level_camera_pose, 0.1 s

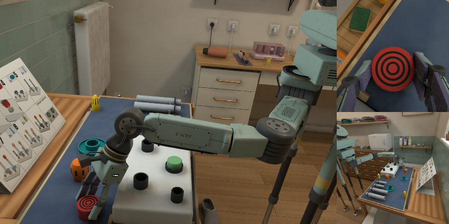R -162 560 537, -39 89 -23, -52 0 86, 59. Base. Camera 603, 3 46 89, 100 -8 0
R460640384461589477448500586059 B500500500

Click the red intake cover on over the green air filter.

R461631385461589477448500585048
